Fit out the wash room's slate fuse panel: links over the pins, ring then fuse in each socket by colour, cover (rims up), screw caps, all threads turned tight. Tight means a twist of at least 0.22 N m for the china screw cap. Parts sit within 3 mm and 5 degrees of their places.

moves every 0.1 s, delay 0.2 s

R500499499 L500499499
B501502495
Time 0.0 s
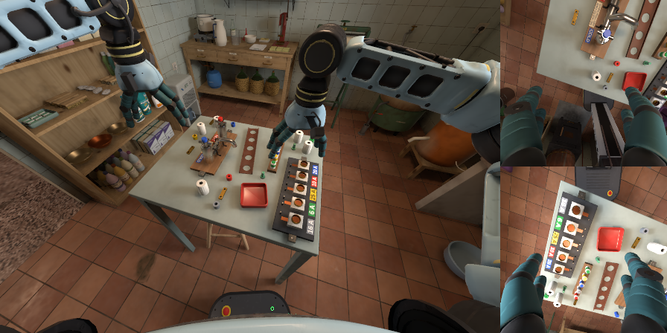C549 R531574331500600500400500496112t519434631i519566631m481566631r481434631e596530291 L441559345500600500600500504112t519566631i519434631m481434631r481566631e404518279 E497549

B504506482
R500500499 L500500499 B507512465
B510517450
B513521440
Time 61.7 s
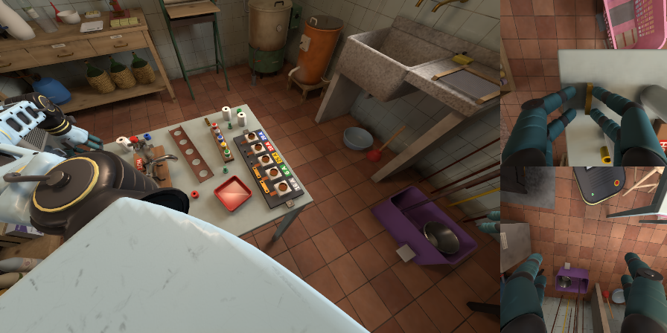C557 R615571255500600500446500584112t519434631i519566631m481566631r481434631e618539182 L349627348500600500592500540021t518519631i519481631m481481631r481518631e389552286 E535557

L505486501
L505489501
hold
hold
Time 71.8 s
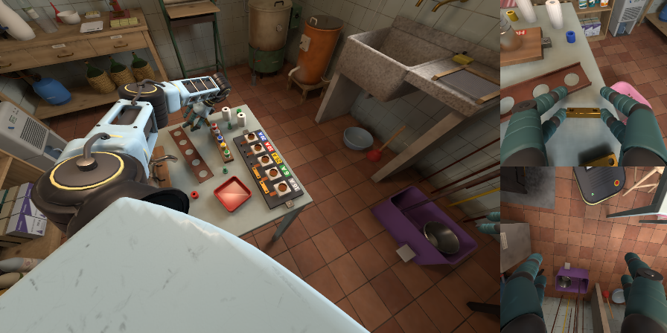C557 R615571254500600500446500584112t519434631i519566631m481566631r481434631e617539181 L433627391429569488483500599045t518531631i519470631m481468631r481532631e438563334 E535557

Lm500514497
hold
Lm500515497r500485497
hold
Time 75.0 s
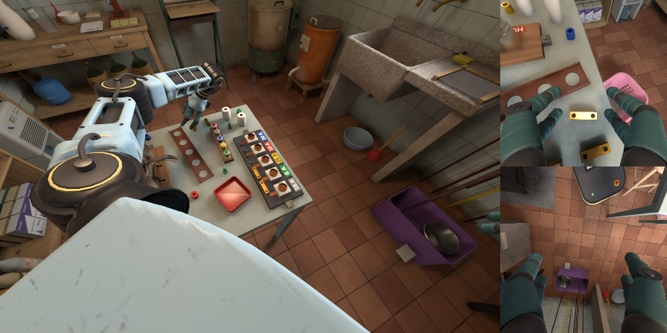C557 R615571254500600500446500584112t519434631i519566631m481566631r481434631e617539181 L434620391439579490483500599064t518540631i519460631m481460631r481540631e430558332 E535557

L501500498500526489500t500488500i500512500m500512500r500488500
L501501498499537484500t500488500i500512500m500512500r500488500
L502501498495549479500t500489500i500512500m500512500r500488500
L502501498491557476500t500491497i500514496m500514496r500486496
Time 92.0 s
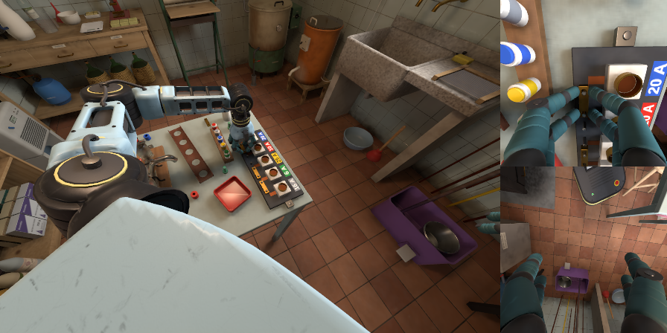C557 R615571254500600500446500584112t519434631i519566631m481566631r481434631e617539182 L493628357500600500592500539011t519513631i519486631m481487631r481514631e423559329 E535557

hold
Lt500503500m500498500r500503500
Lt500502500r500503500
hold
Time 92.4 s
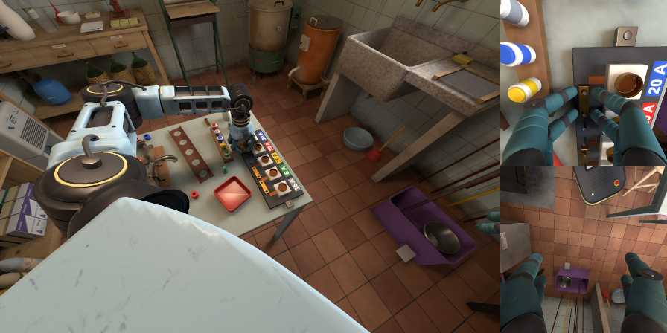C557 R615571255500600500446500584112t519434631i519566631m481566631r481434631e617539182 L493628357500600500592500539018t519517631i519482631m481483631r481518631e423559329 E535557

L498498501t500502500
L495494505r500502500
L489486511
L481478517500499500500i500499500r500499500
L473471524m500499500r500499500
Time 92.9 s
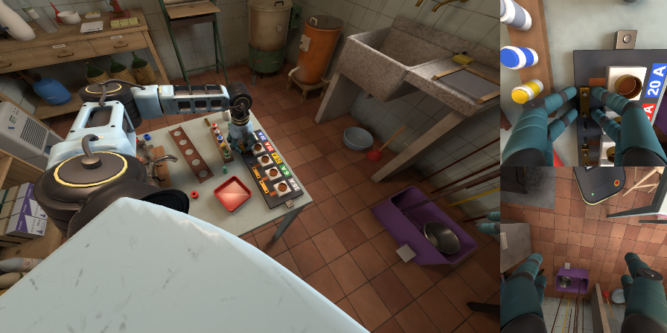C557 R615571255500600500446500584112t519434631i519566631m481566631r481434631e617539181 L492626359500600500592500540020t519519631i519482631m481483631r481519631e422558329 E535557

L466468530500498500500
L461471536m500499500
L457478540500498500500m500499500
L454487543
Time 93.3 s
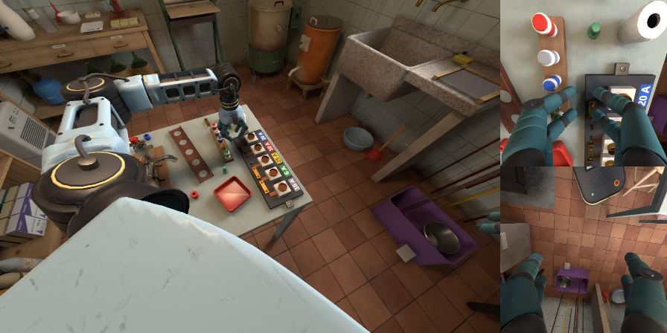C557 R615571254500600500446500584112t519434631i519566631m481566631r481434631e617539181 L481616369500600500591500541021t519519631i519481631m481482631r481519631e417555327 E535557

L452495544501498501500
L452503544501498501500
L452510543501498501500
L457515539501498500500
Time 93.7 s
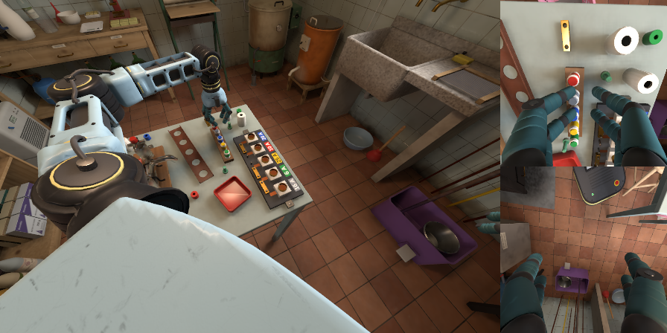C557 R615571254500600500446500584112t519434631i519566631m481566631r481434631e617539181 L463613387500600499590500543021t519519631i519481631m481482631r481519631e416553326 E535557

L464519533
L474519524501499501500
L484518514
L492513506
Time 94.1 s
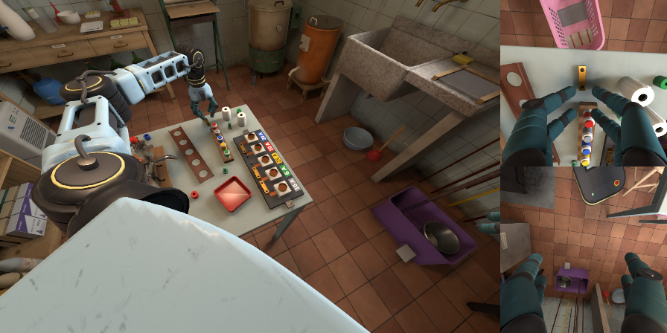C557 R615571254500600500446500584112t519434631i519566631m481566631r481434631e617539181 L452619397501600499589500545021t519519631i519481631m481482631r481519631e420556328 E535557

hold
hold
hold
hold
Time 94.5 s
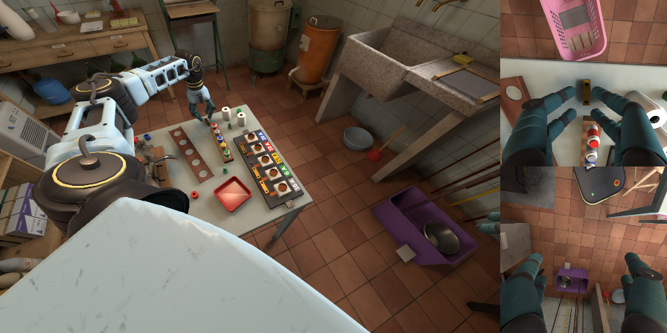C557 R615571254500600500446500584112t519434631i519566631m481566631r481434631e617539181 L449622399500600500589500545021t519519631i519481631m481482631r481519631e421557328 E535557

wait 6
L501499499
hold
hold
hold
L500502499
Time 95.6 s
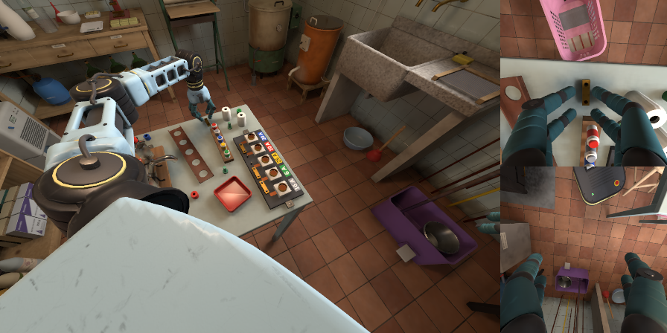C557 R615571254500600500446500584112t519434631i519566631m481566631r481434631e617539181 L450622399500600500589500545021t519519631i519481631m481482631r481519631e421557328 E535557

L501506499
L502512498
L503516498
L503517498
L502516499
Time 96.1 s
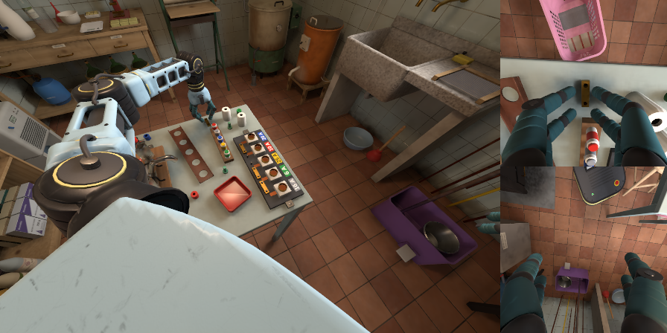C557 R615571254500600500446500584112t519434631i519566631m481566631r481434631e617539181 L450625399500600500589500545021t519519631i519481631m481482631r481519631e422558329 E535557

L501512499
L500509499
hold
hold
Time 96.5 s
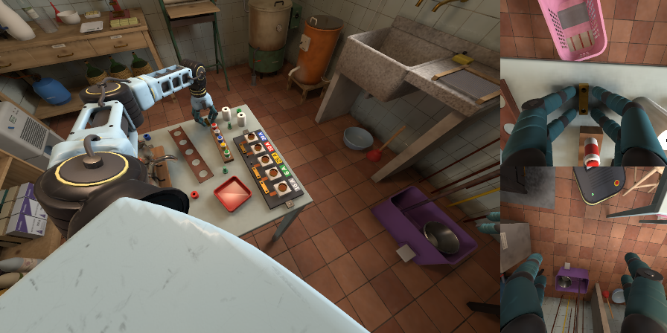C557 R615571254500600500446500584112t519434631i519566631m481566631r481434631e617539181 L451631399500600500589500545021t519519631i519481631m481482631r481519631e424560329 E535557

hold
hold
Lt500496500i500505500m500504500r500496500
L500502499500500499500
Lt500496500m500504500
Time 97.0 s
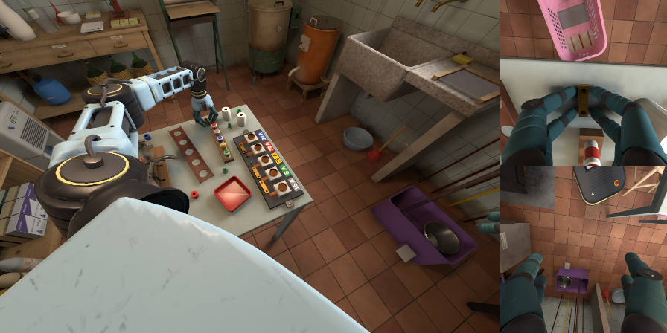C557 R615571255500600500446500584112t519434631i519566631m481566631r481434631e617539182 L451631399500600500589500545021t519519631i519481631m481482631r481518631e424560329 E535557

Lt500496500i500505500m500504500r500496500
Lt500496500m500504500r500496500
Lt500496500i500505500m500504500r500496500
Lt500500501i500505500m500499500r500501500
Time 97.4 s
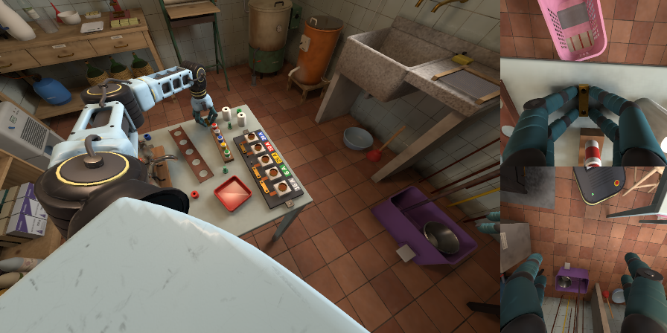C557 R615571255500600500446500584112t519434631i519566631m481566631r481434631e617539182 L451631399500600500589500545013t519514631i519484631m481486631r481514631e424560330 E535557

Lt500498499i500505498m500504498r500496498
Li500506498m500506498r500494498
Lt500497499
hold
hold
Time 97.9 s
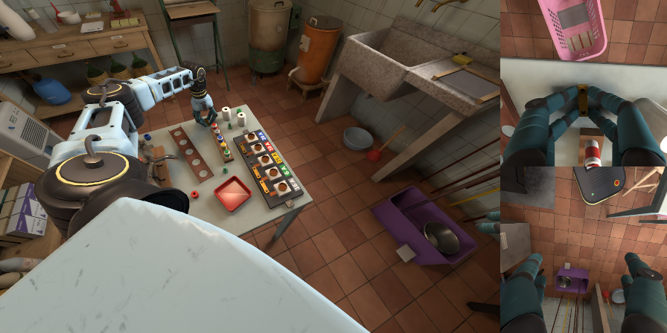C557 R615571255500600500446500584112t519434631i519566631m481566631r481434631e617539182 L451631399500600500589500545011t519512631i519485631m481486631r481513631e424560330 E535557

L500501499
L500498499500500500500
L500489499
L500480499
L500476499
L499478498
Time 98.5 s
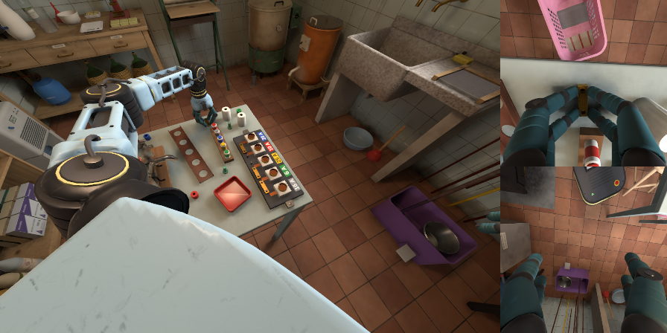C557 R615571254500600500446500584112t519434631i519566631m481566631r481434631e617539181 L451629399500600500589500545010t519512631i519485631m481487631r481513631e423559329 E535557

L500486498
L500493499
hold
hold
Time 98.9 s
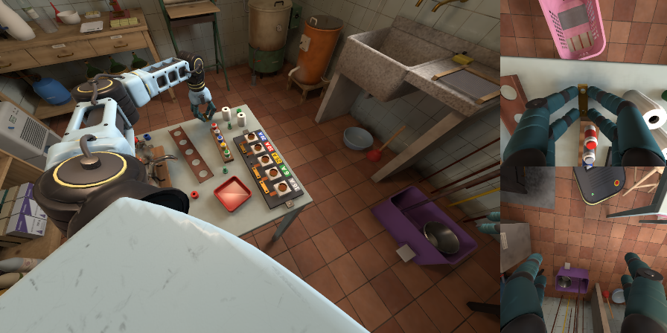C557 R615571254500600500446500584112t519434631i519566631m481566631r481434631e617539181 L451622399500600500589500545010t519512631i519485631m481487631r481513631e422557329 E535557

hold
L502494496e499495500
L505488493
L511479486
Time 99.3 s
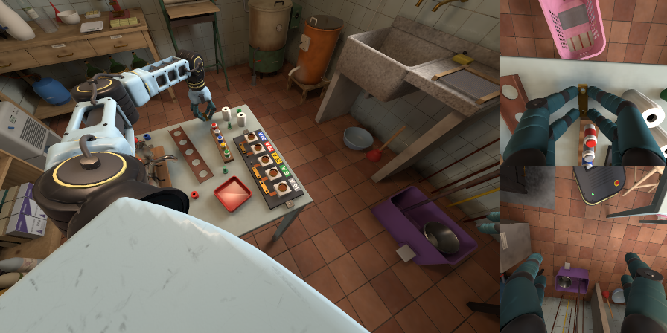C557 R615571254500600500446500584112t519434631i519566631m481566631r481434631e617539181 L451622399500600500589500545010t519512631i519485631m481487631r481513631e421557328 E535557

L517473479
L525471470500501500500
L532474463
L537482456
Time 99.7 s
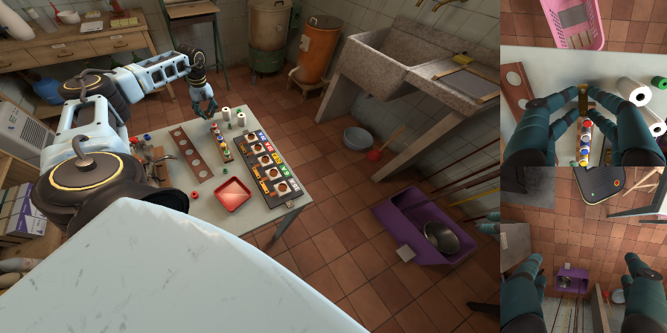C557 R615571254500600500446500584112t519434631i519566631m481566631r481434631e617539181 L458613391500600501589500545010t519512631i519485631m481487631r481513631e417553326 E535557

L541491452499502500500
L543499449
L543505449499502499500
L543510449
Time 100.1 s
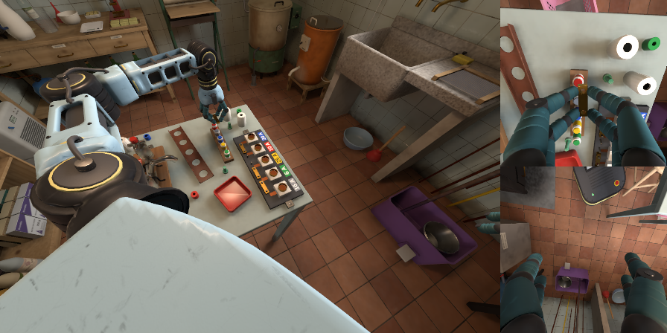C557 R615571255500600500446500584112t519434631i519566631m481566631r481434631e617539181 L470610377499600501590500543010t519512631i519485631m481487631r481513631e414552324 E535557

L543514449499501499500
L543516449499502500500
L543517450e518509511
L539517454
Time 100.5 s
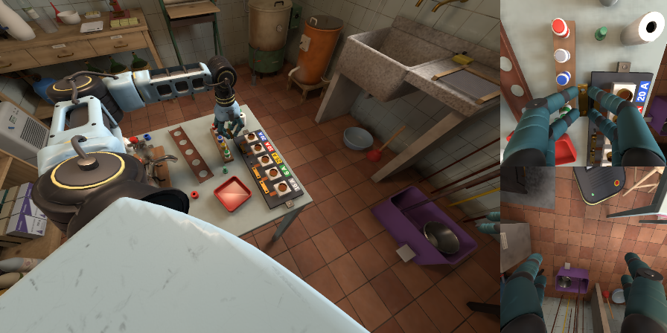C557 R615571255500600500446500584112t519434631i519566631m481566631r481434631e617539181 L486614360500600501591500542010t519512631i519485631m481487631r481513631e417555326 E535557

L534515460499501499500
L525511470
L516507480
L508503489
